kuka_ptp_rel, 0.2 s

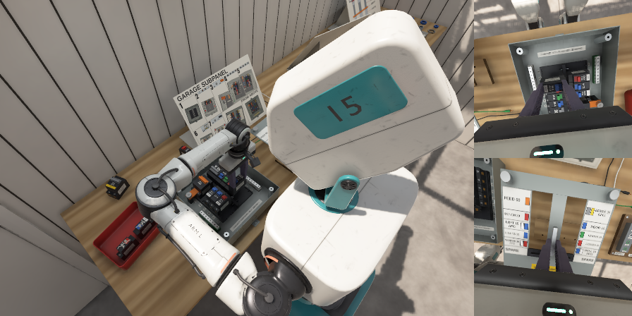R joints 116 82 -103 124 -80 99 -137, 342 -361 188, 0 0 -100, 0 -100 0, 12. L joints 98 6 -98 95 -83 82 88, 388 -42 116, 0 1 -100, 0 100 1, 47. Torso joints 349. Base. Camera 20 335 946, 42 -43 -80, -73 -69 -1

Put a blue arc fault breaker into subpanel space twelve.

R: GRIP(0.2)
L: PTP_REL {A1 -0.63, A2 -0.19, A3 -0.56, A4 -0.03, A5 -0.68, A6 -0.59, A7 0.19}
L: GRIP(37.5)
